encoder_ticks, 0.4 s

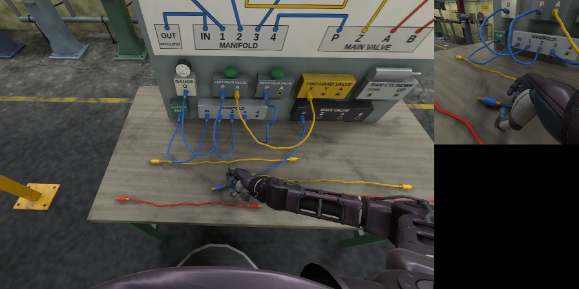R joints 35 49 -87 111 -2 -29 103, 376 -30 818, -8 58 -81, 99 17 3, 18, tips 14 18 91, 14 60 92, 5 36 62, -8 34 56, -18 33 50. Torso joints 736. Base. Head 2 56. Camera 121 -1 1445, 56 2 -83, 3 -100 0
2446,2600,1062,3316,2029,1721,3220,18,14,18,91,14,60,92,5,36,62,-8,34,56,-18,33,50,736,0,0,2048,2066,2686

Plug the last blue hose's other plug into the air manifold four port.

2425,2536,1057,3274,1980,1696,3250,18,14,18,91,14,61,92,5,37,62,-8,34,55,-18,33,50,736,0,0,2048,2066,2685
